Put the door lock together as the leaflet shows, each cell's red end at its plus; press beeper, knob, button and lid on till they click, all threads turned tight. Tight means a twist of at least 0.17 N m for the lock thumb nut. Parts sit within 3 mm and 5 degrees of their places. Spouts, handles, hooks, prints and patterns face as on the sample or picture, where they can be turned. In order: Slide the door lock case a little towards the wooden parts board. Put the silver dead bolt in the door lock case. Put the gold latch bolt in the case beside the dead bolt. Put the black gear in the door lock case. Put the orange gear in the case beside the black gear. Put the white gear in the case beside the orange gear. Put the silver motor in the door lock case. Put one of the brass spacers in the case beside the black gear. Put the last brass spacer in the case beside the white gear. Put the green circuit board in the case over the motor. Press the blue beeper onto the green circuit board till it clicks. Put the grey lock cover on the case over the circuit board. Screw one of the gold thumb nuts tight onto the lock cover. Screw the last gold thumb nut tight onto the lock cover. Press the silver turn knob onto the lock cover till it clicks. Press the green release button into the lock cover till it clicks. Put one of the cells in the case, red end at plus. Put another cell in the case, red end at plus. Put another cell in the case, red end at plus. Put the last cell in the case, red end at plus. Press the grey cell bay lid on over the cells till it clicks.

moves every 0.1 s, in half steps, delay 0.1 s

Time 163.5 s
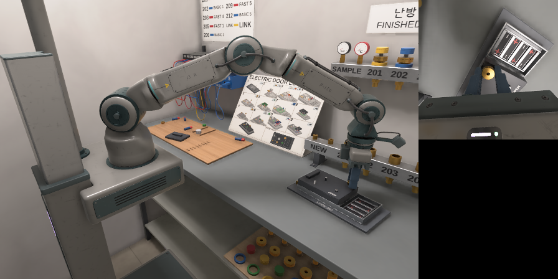C524 R604618415501600500455501411022e525525432

R497508501500616500500
R497508501502618501500
R497510501502618501500
R496510501499618502500
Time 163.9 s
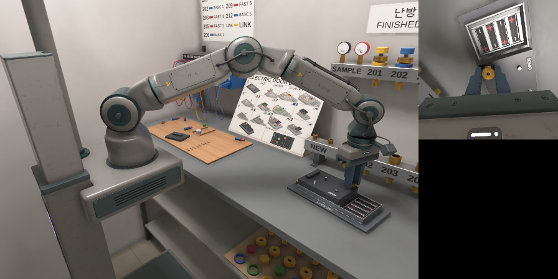C524 R604618415501600500401501484022e526527438

R496510501499618502500
R496510501500618500500
R496508501499610502500
R497508501499570502500
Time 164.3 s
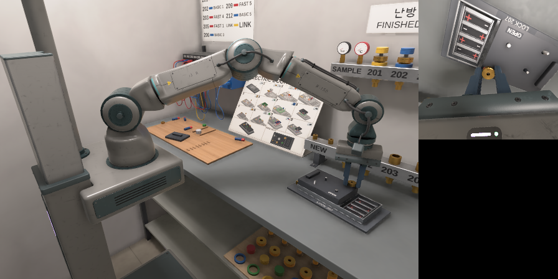C524 R604618415501600500416501554022e526528442

R497508501499528502500
hold
hold
R497506501
